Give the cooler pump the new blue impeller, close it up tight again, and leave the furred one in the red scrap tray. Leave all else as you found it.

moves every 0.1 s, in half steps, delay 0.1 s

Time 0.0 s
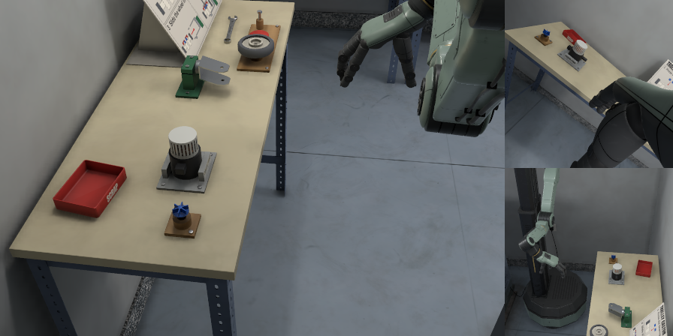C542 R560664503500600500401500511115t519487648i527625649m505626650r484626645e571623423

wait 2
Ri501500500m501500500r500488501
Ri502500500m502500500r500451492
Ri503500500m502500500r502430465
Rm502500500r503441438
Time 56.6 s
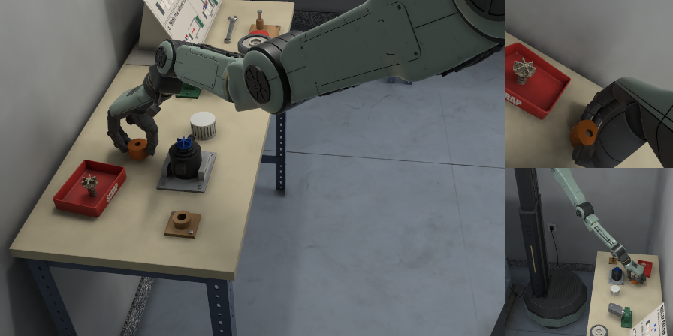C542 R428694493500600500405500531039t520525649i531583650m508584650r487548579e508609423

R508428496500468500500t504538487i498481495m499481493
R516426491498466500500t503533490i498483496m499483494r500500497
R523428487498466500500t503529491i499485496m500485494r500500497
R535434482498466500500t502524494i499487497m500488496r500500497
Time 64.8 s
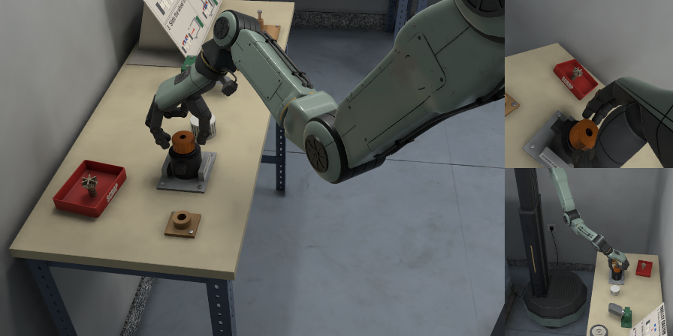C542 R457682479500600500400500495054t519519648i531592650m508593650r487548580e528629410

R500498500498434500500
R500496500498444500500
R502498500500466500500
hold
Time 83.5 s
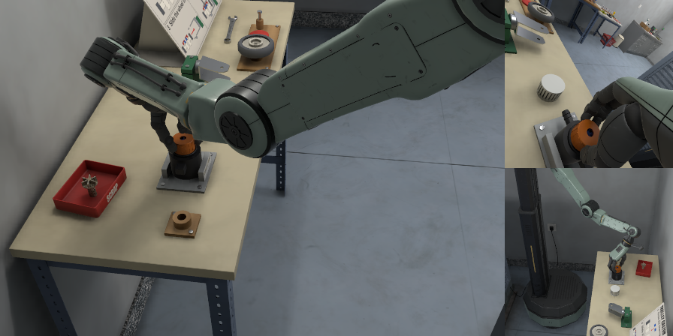C542 R457682479500600500588500547035t509529647i531582649m507584650r487552567e497614407

Rt519544484i497479493m500477491
Rt507517496i499492498m500491497
Rt499500500i499500500m500501500
R502498498500502500500t499500500i499501500
Rt500500499i499501500m500501500
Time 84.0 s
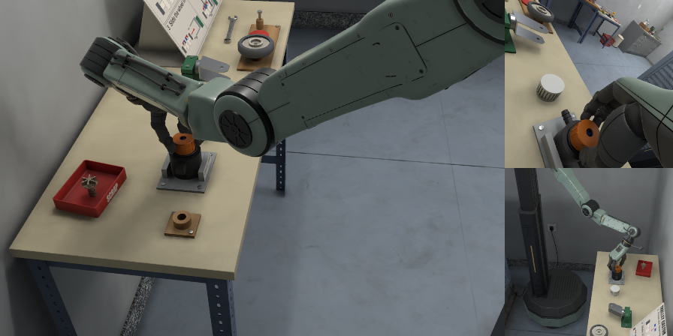C542 R457682479500600500588500547039t509526648i532584650m507585650r487552567e498614406

Rt501501500i500501500m500501500
R500498500t500499500i500502500m500503500
R500490500500492500500t503494500i499506500m500506500r500499503
R500480500500480500500t508491501i499511500m501509500r500498507
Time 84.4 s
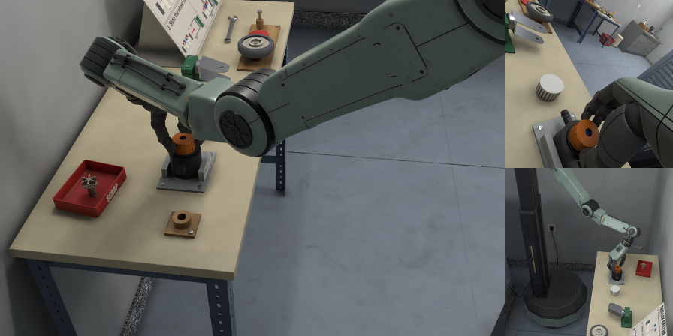C542 R457682479500600500588500547042t509525647i532586650m507587650r487552568e498614407

R500470500500476500500t509491501i499512500m501510500r500497508
R500462500500474500500t506492501i500511500m501511500r500498508
R503448514500470500500t503492500i500510500m500511500
R507440532500464500500t501491500i500510500m500511500r500500503
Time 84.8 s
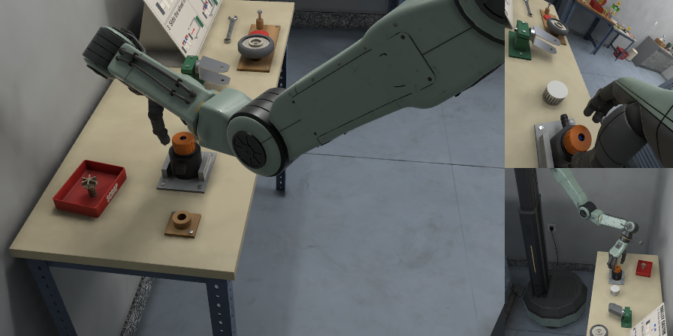C542 R457674479500600500577500563066t518514648i531600650m508600650r487548577e502620403

R510452554500462500500t501490500i500511500m500511500
R513474571500462500500t501489500i500511500m500511500r500500501
R514496581500462500500t501489500i500511500m500511500
R514516581500462500500t500491500
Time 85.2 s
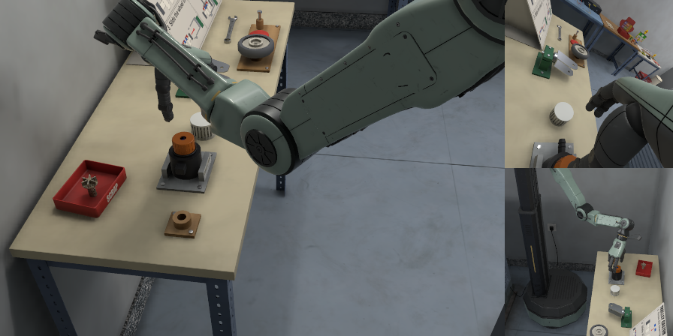C542 R460666495501600500553500585097t519500648i531616650m508616650r487548579e507621407

R513536573502462502500t500495500i500502500m500502500
R513550563502462502500i500499500
R510562552502462502500i500498500m500498500
R508566542502464502500
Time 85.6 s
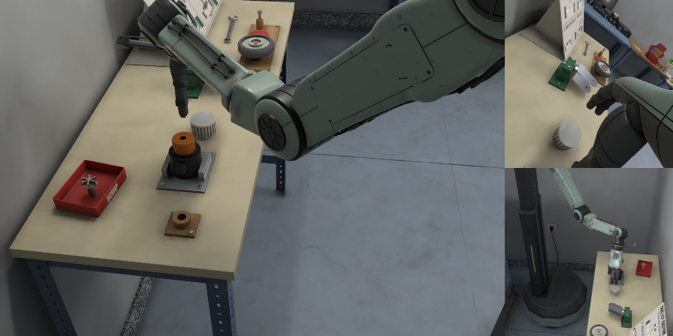C542 R462674508501600499529500596104t519495648i531618650m508619650r487548579e511621411

R505560528502464502500
R503546514502464502500
R502528504502476502500
hold
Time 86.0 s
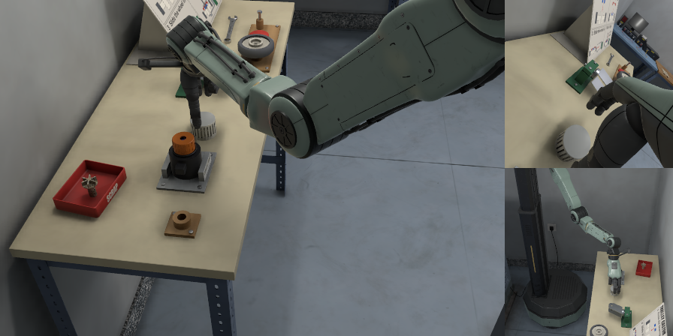C542 R463685513501600500503500600103t519495648i531617650m508618650r487548579e516622413

hold
hold
hold
hold
R502516500t500504500i500496500m500498500
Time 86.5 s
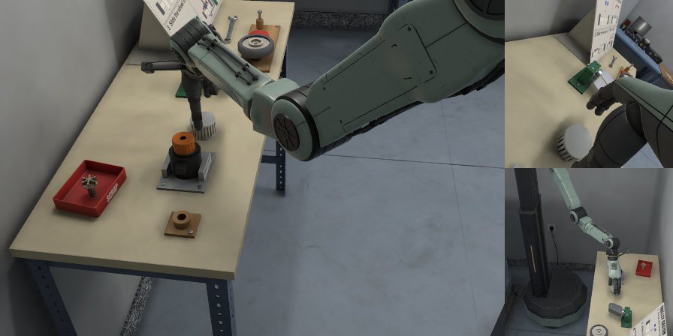C542 R463686513500600501501499600103t519495648i531617650m508618650r487548579e517623413

R504534500t500508500i500493500m500494500
R504544500t500510500i500491500m500491500
R502544500t500510500i500490500m500489500
R500536500t500510500i500489500m500489500
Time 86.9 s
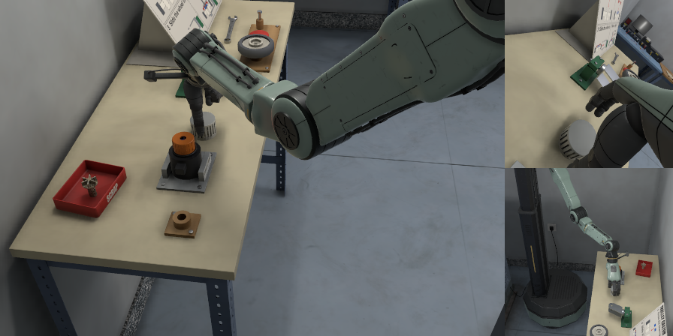C542 R464692514500600500501500600089t519502649i531610650m508612650r487548579e517622413

R500522500t500511500i500489500m500489500
R500510498t500511500i500489500m500489500
Rt500510500i500490500m500489500
Rt500509500i500489500m500489500
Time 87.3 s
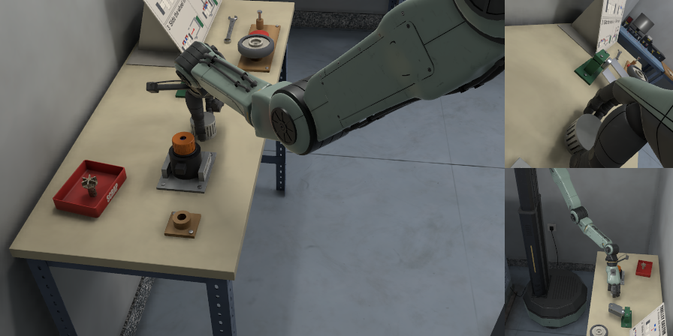C542 R464698514500600500501500600062t519515649i531596650m508598650r487548579e516621414

R500498500498498500500t500504500i500493500m500489499
R500488500498494500500t501507499i499496499m500496498
R500474500500488500500t503529494i498488497m500489496r500500497
R500450494500482500500t505549484i498479494m499481492r500500496
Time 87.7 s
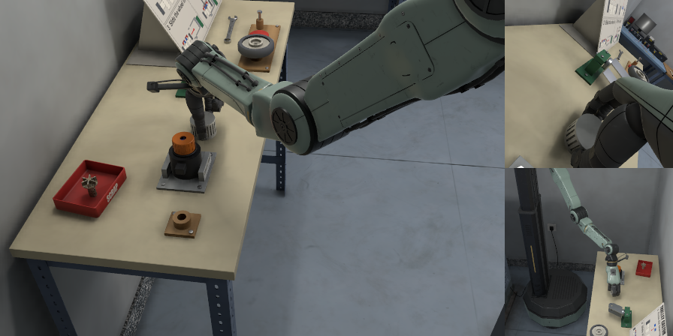C542 R464697513500600500499500600052t519517649i531589650m508589650r487548579e517621414

R497426488500478500500t505554480i498474493m499476491
R495420470500478500500t505554480i497471493m499473491r500500497
R490422454500478500500i496471492r500500497
R487432437500478500500m500473490r500500497
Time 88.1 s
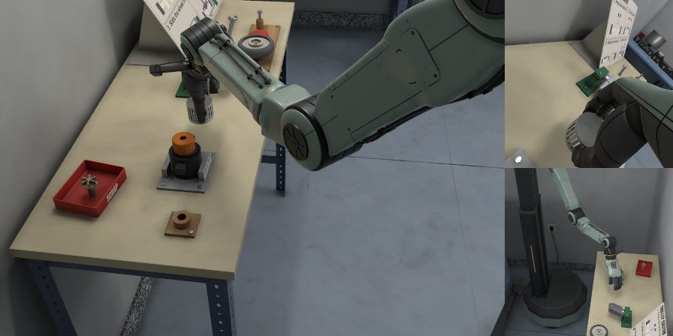C542 R463683510500600500484500599049t520521648i532590650m507589649r487548575e521626410

R482444421498476500500i497471492r500501497
R480464407498474500500r500501497
R480482401498476500500
R482502415498476498500r500501497
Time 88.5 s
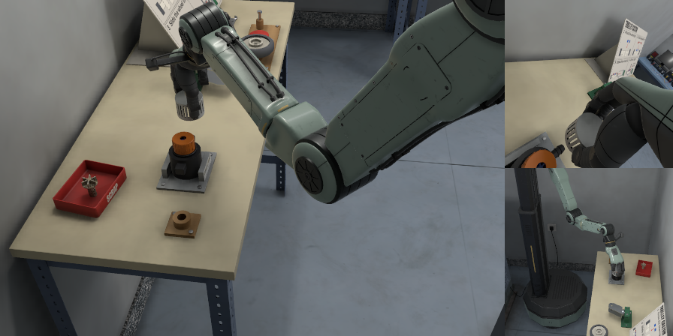C542 R459670491500600501464499593049t520521649i531590650m507589650r487549571e526635396

R487520439498476498500
R492522466498482500500
R497512488m500474490r500502499
hold
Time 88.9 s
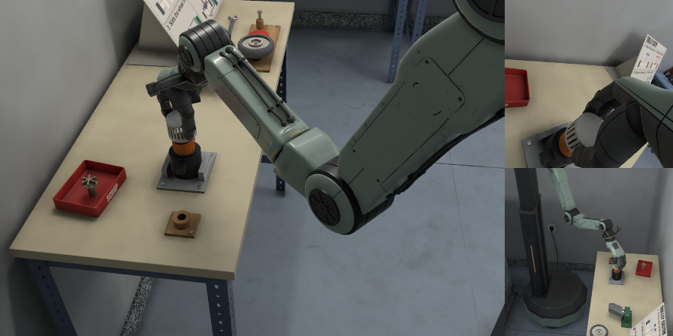C542 R457673480500600501451499587049t520521649i531590650m507589650r487550568e529638391

R500500500498500500500
hold
R502506498
R504516498502500502500
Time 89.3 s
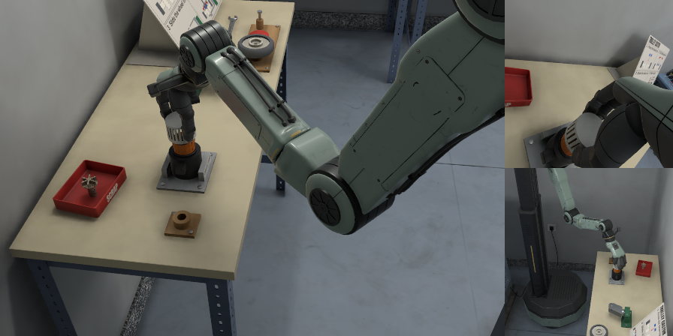C542 R457673479500600500451500587049t520521649i532590650m508589650r487552568e529638391

R504526496506500504500
R504532494508500504500
R502530494506500504500
R502522496
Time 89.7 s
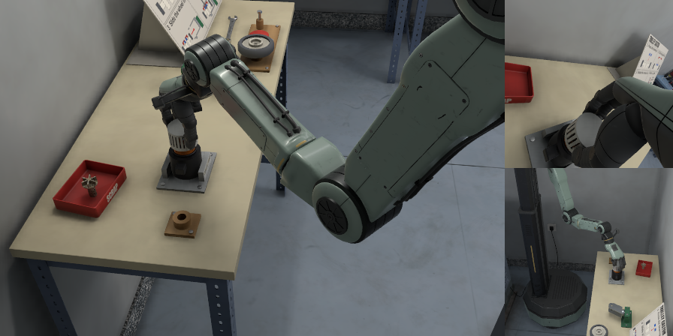C542 R458679479498600504451495587049t520521649i532590650m508589650r487552568e532640387

R500512502
R496508506
R494504508498500498500
R496502506494500496500
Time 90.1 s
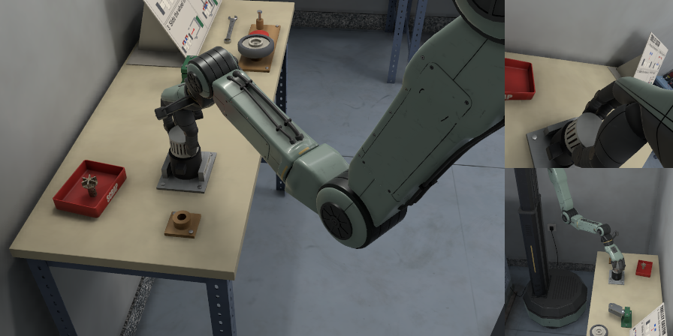C542 R457682479497600505451495587049t520521649i532590650m508589650r487552568e532640387

R498504504494500496500
R500508502496500498500
R500506500498500498500
hold
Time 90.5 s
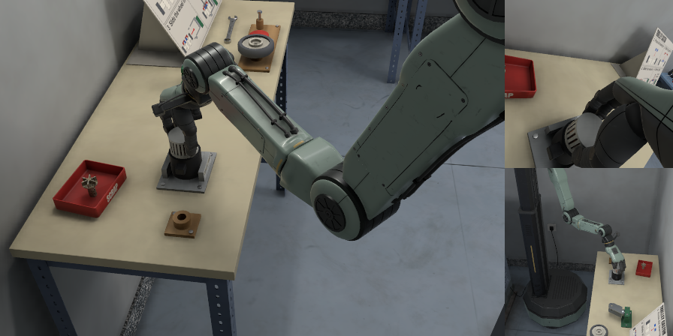C542 R457683479500600500451500587049t520521649i532589650m508589650r487552568e530639389

R500506498500500500500
hold
hold
R502510500
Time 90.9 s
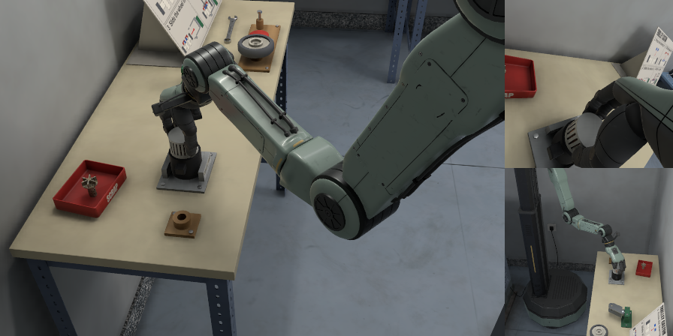C542 R457683479500600500451500587049t519521649i532589650m508589650r487552568e530639390

R502516500
R500524500
R500530500
R502534498
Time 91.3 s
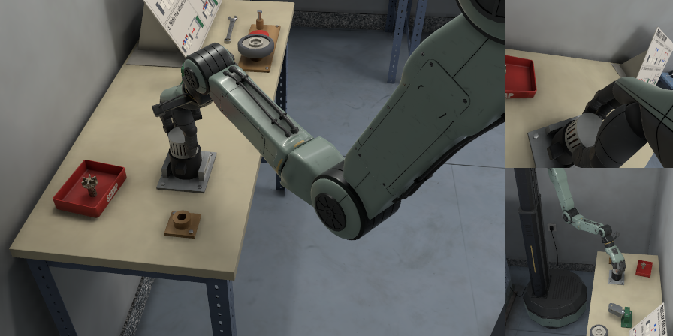C542 R457683479499600501451499587049t519521649i532589650m508588649r487552568e530638390

R502538500
R500538498
hold
R502532498
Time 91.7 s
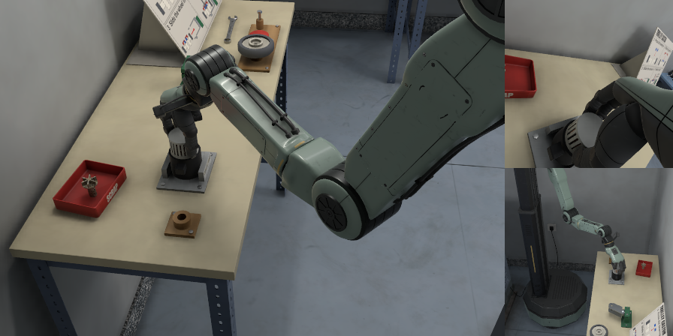C542 R457683479499600501451499587049t519520649i531588649m508588649r487552568e530638390

R502524498
R502514498
R502504498
R502498498
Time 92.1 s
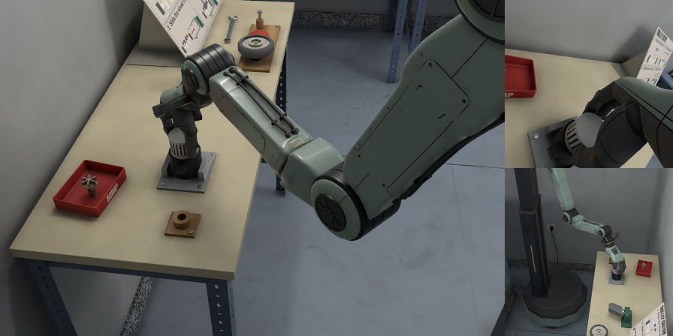C542 R457683479499600500451499587049t519520649i532589649m508588649r487552568e530639390

R502496498
R500494498
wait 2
R500496498t504540489i497480496m499481494
R500498498t501512498i499494499m500494498
Rt500499500i500501500m501500500
Rm501500500
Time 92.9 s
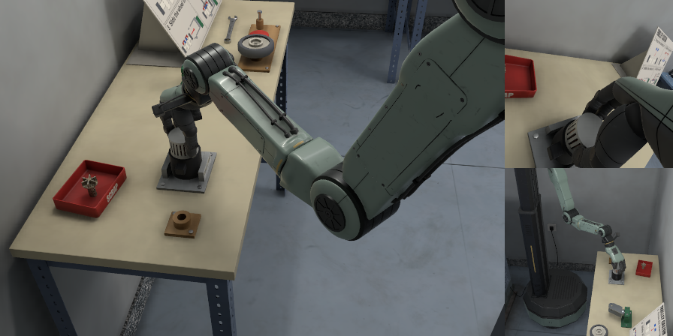C542 R457683479500600500451499587051t519519649i531590650m508589649r487552568e530639389

Rm500501500
R500496498t500500499i500500499
R500478498t500497500i500502500m500502500
R500456500t500493500i500507500m500506500r500498504
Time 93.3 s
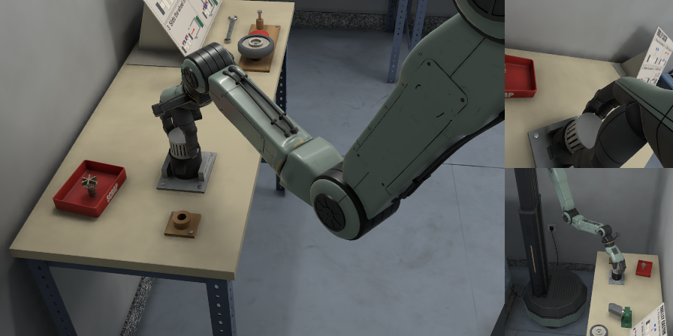C542 R457683479500600500451500587054t519518649i532592650m508591650r487552568e530639389

R504434498t501493500i499510500m500511499r500497507
R508422494t501494500i499511500m500511500r500497508
R519426477t501494500i499510500m500511500r500499507
R530440463t500492500i500510500m500510500r500500505
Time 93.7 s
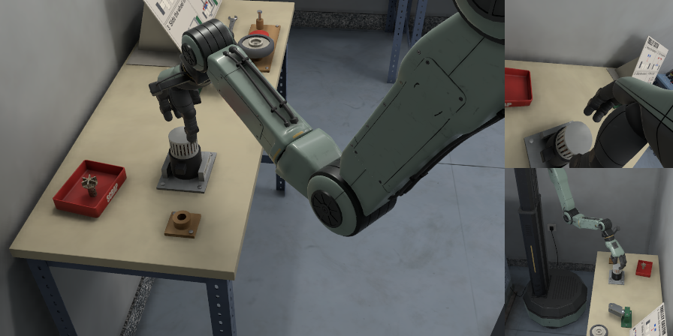C542 R458669479500600500451499587071t519511648i531602650m508602649r487549574e529638391

R534464458t500490500i500510500m500510500r500500503
R530484463t500492500i500508500m500507500
R519496477i500503500m500503500
hold
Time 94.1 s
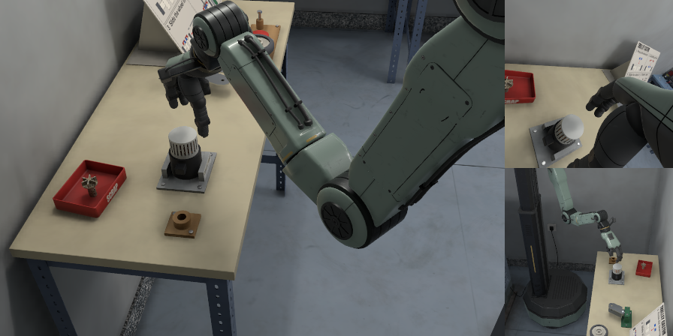C542 R464660470500600501451499587094t519500649i531614650m508614650r487549579e533640386

Ri500498500
Ri500499500
hold
hold
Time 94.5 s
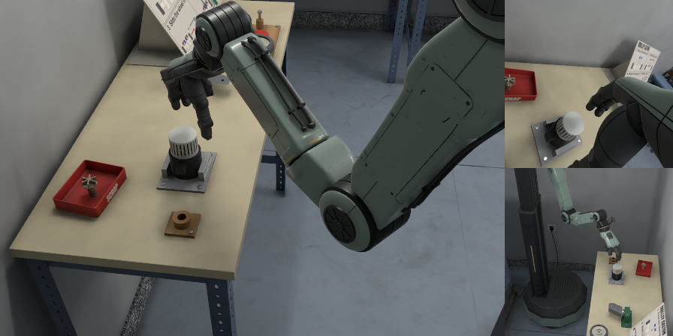C542 R465660470500600500451500587096t519499648i531614650m508614650r487549579e533641386

hold
hold
hold
hold
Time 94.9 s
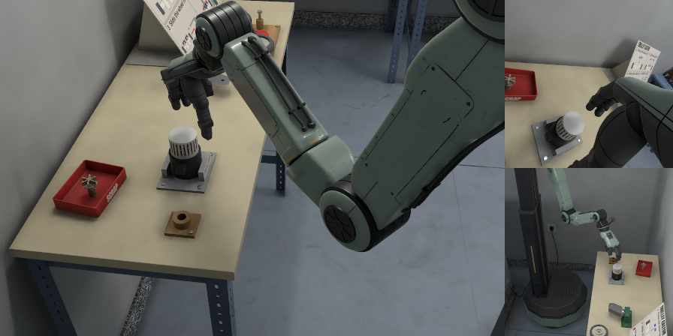C542 R465660470500600500451500587096t519499648i531614650m508614650r487549579e533641386

hold
hold
hold
hold
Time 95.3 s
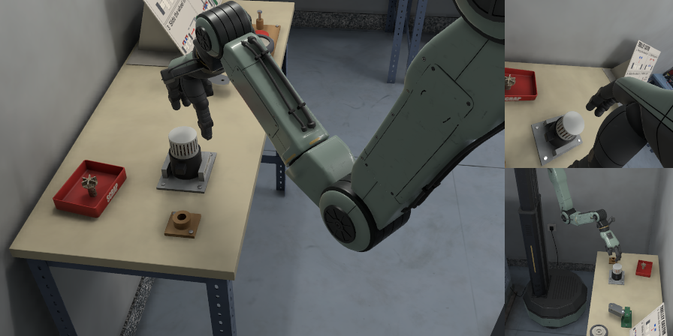C542 R465660470500600500451500587096t519499648i531614650m508614650r487549579e533641386

done
